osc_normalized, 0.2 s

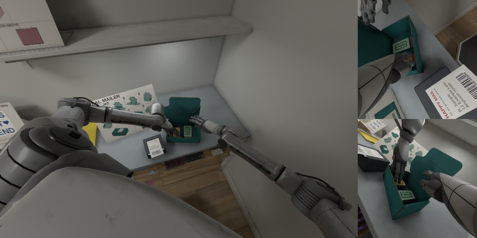R 587 122 104, 10 33 -94, 27 90 34, 39, tips 30 105 101, 30 155 104, 5 166 110, -19 157 105. L 458 344 69, -34 32 -89, -66 58 47, 40, tips 31 -105 101, 29 -155 104, 4 -167 108, -18 -153 110. Base. Head 28 52. Camera 118 36 818, 55 29 -79, 47 -88 0

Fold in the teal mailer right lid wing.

[0.084, 0.092, -0.001, 0.000, 0.000, 0.000, 0.23, 0.000, 0.000, 0.000, 0.000, 0.000, 0.000, 0.003, 0.004, -0.006, 0.000, 0.000, 0.000, 0.000, 0.000, 0.000, 0.000, 0.000, 0.000, 0.52, 0.000, 0.000, 0.000, 0.000, 0.000, 0.000, 0.004, 0.008, 0.002, 0.000, 0.000, 0.000, 0.000, 0.000, 0.000, 0.000, 0.000]
